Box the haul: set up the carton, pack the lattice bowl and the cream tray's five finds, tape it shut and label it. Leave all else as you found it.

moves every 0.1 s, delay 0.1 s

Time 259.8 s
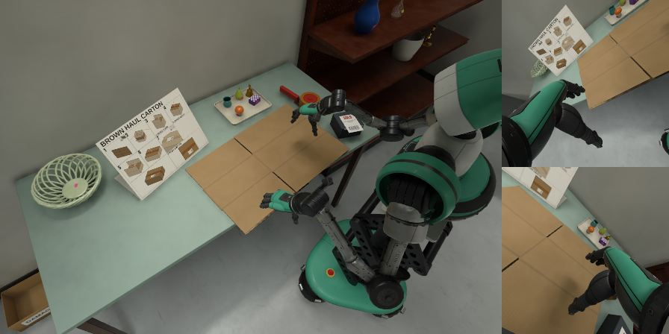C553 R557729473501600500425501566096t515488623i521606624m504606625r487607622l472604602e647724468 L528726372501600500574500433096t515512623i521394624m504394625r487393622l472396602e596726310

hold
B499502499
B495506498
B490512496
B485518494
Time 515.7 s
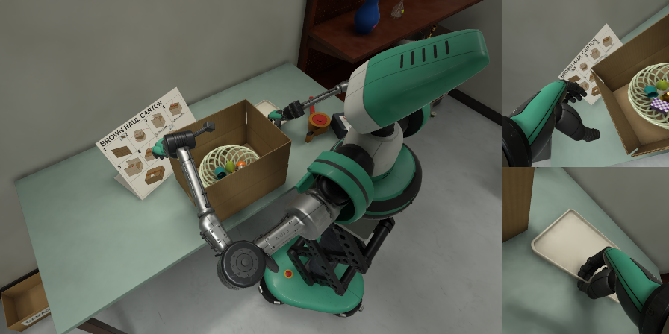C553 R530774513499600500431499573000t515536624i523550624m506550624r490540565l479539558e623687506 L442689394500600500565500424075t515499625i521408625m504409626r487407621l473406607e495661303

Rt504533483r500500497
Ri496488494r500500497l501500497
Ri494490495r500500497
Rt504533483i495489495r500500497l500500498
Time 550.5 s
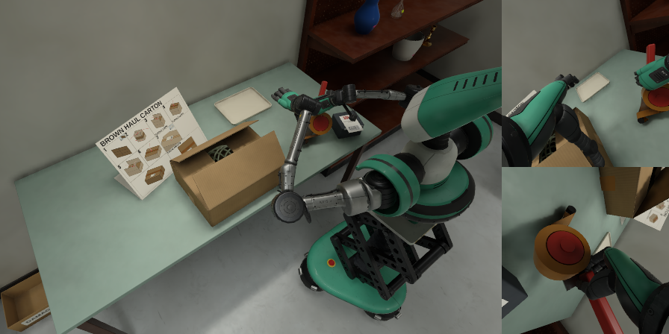C553 R580740516503561579412539473012t519534624i521561625m502560626r487553622l473556609e678716507 L540702467504597524542520412096t514536607i521370607m504370608r487369604l470376584e528700361

R525453507517493497500t497531485i499480492
R530451515515491497500e531475508
R532453522512489496500t495530486m502482491e540475507
R533457527510487496500
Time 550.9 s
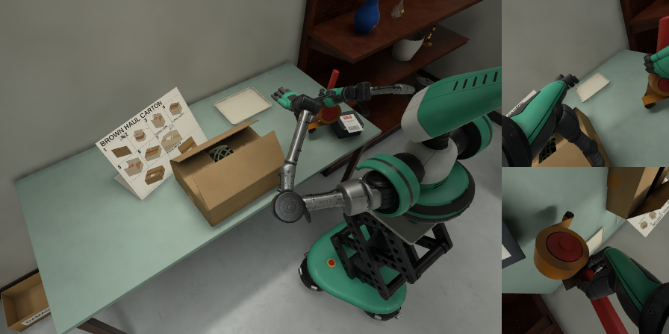C553 R589722519495540591416548474012t520535623i522562626m503560626r487553622l473556609e684708510 L540702467504597524542520412096t514536607i521370607m504370608r487369604l470376584e528700361

R534462532508485495500
R535463536507484495500t494530486
R536464538506483495500
R536464538506483495500t493530486
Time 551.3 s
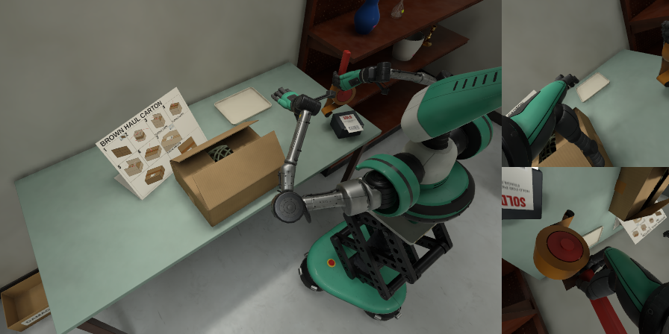C553 R602706533478531592426556463012t520534623i522562626m504560626r487553622l473556609e704701510 L540702467504597524542520412096t514536607i521370607m504370608r487369604l470376584e528700360

R536464538506483495500
R536464538506483494500
R536464538506483494500t492530485m501481490
R534465537506483494500
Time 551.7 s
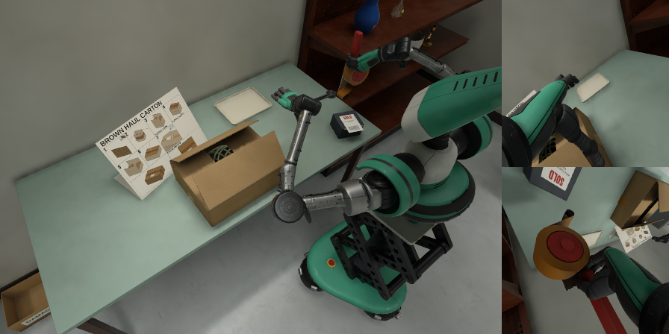C553 R617691550455526586442565451011t519535623i521561625m502560626r487553622l473556609e723695504 L540702467504597524542520412096t514536607i521370607m504370608r487369604l470376584e528700360

R524475526505488496500t492530486m503480490
R511488512m506479488
R501497501501499499500m506478488r501496498
hold
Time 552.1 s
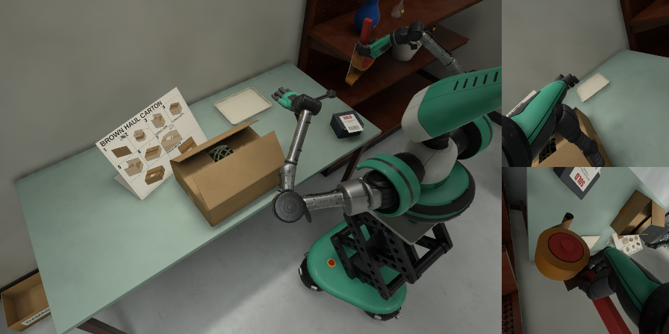C553 R623685557447524581450569447011t517535623i521560625m501561626r487553622l473556609e725694503 L540702467504597524542520412096t514536607i521370607m504370608r487369604l470376584e528700361

Rm503478489
Ri498483493m502480490
Rt494530486m502481491
R501499499m502477488
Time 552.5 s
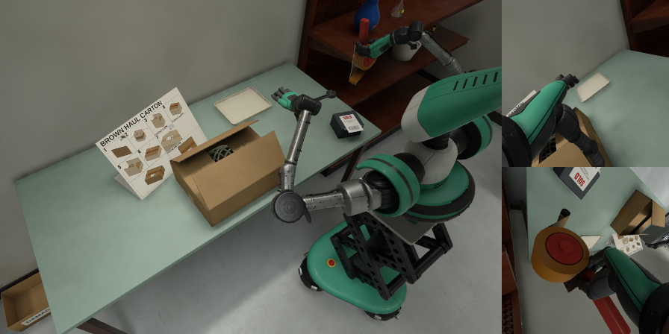C553 R622685556447524582450569448011t516534623i521559625m502561627r488553621l473556609e724694503 L540702467504597524542520412096t514536607i521370607m504370608r487369604l470376584e528700361

R501499499
Rm501481490
hold
Ri499485493m501477487
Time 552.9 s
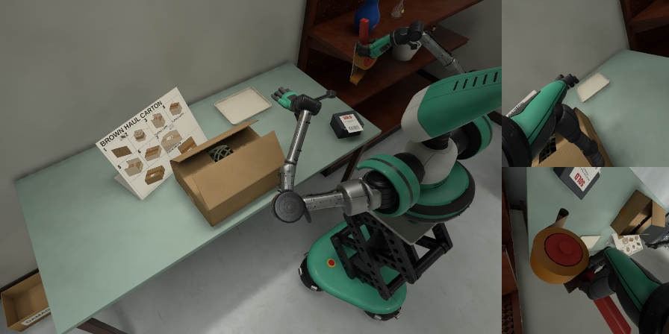C553 R623685556447524582450569448012t515534624i521559625m502562627r488553621l473556609e725694503 L540702467504597524542520412096t514536607i521370607m504370608r487369604l470376584e528700361

Ri499484493m504476487r500498499
R505499502 L504500505499499500500
R516500510501500499500 L516499521498498499500
R527501518502500498500 L528499537497498498500
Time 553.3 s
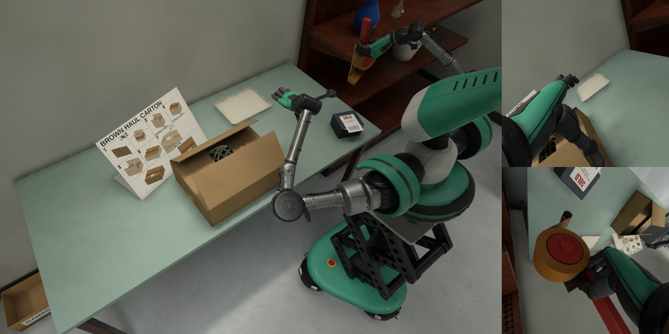C553 R624685557447524582450569448011t516534624i520559625m502561626r487552621l473556609e725694503 L541702468504597523543520412096t514536607i521370607m504370608r487370604l470376584e528700362

R533502523 L533499546497497498500
R533502523502500499500e517497489 L534499546497497498500e506496563
R532501521502500499500 L533498544498497499500
R532500520502500498500t493531486 L532498542498497499500
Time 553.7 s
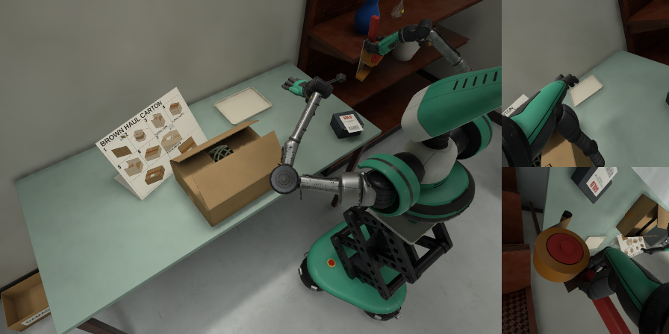C553 R637686567447522582451571450011t516534624i520559625m502561626r487552621l473556609e732694498 L555702488506598519547514413096t514536607i521370607m504370608r487369604l470376584e529700391

R532501520502500498500 L532499543497497498500
R532501521 L532499544497497498500
R531502522502500499500 L533499544497497498500
R532501521502500498500 L533499544498496499500
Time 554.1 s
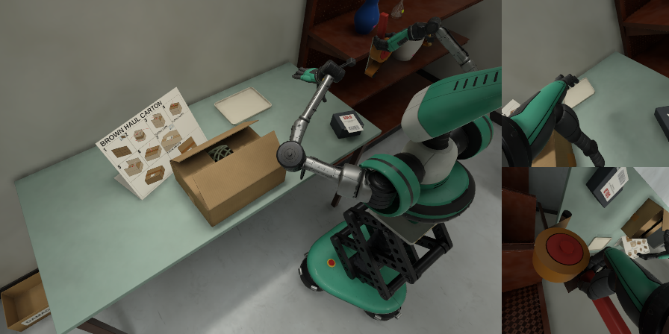C553 R650687576447521582452573451012t515534624i520558625m502561626r487552621l473556609e736694495 L568702506508599514551508414096t514536607i521370607m504370608r487370604l470376584e538697413

R531500520502500498500 L532498543498496498500e531485541
R531501520502500498500 L532498543498497498500
R531501521502500498500 L532498543498497498500
R532501521 L532499544498497498500
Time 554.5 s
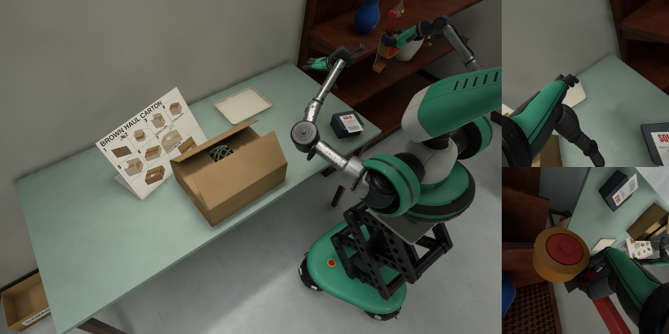C553 R661688583447520583454575453012t515534624i520558625m502561626r487552621l473556609e737694494 L579701521510599511555504416096t514536607i521370607m504370608r487369604l470376584e548692426

R532501521502500499500 L532499544498497498500e548480532
R527501518502500499500 L527499538498497499500e544477522
R516500510 L516498521e527484512
Rr500499500 L504498507e508494502
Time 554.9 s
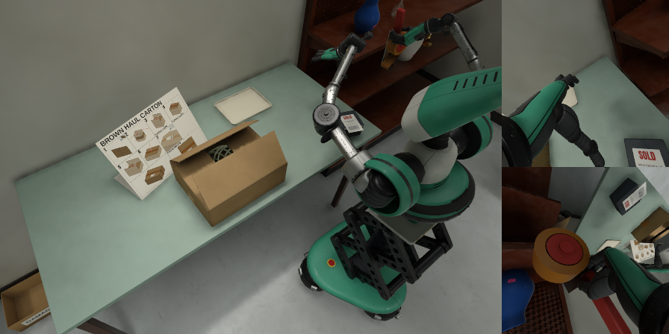C553 R673689592447519583455576454012t515533624i520558625m502561626r487552621l473556609e737694494 L591701537511599507558499419096t514536607i521370607m504370608r487369604l470376584e566684439

L498499499502500499500
hold
hold
hold
